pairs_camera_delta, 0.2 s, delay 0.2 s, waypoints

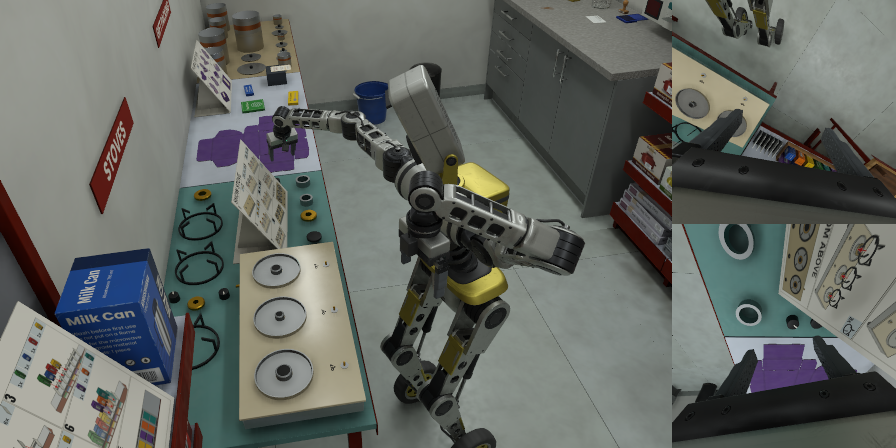R -214 -274 2196, -8 56 82, -91 30 -30, 78. L 178 104 1150, 6 79 61, 46 52 -72, 110. Base. Camera 1285, -6 -79 -61

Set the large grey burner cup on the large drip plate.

R: position x=+46 y=+29 z=+74 rotation rx=+2.0 ry=+6.0 rz=+5.2 | L: position x=+0 y=-1 z=+0 | base forward=+0 left=+0 turn_left=+0.0
